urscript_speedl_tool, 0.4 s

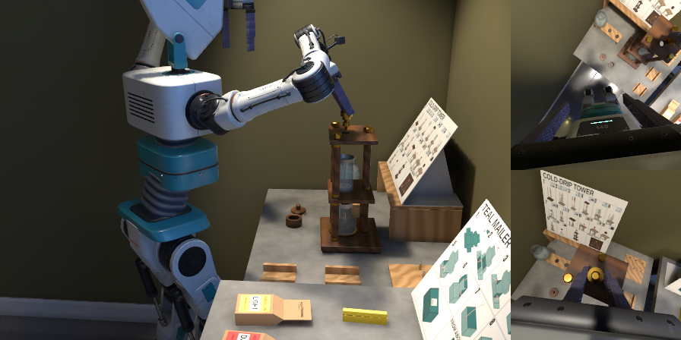R 272 387 1589, 49 87 8, 16 0 -99, 38. L -63 205 1772, 0 100 0, 61 0 -79, 128. Base. Camera 1555, -1 34 94, 100 3 0

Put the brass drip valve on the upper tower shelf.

speedl(in_tool([-0.010, -0.001, 0.020, -0.01, 0.01, -0.01]), a=5) # right
rq_move(198) # right
speedl(in_tool([0.000, 0.000, 0.000, 0.00, 0.00, 0.00]), a=5) # left
rq_move(0) # left
set_base([0.000, 0.000, 0.000])
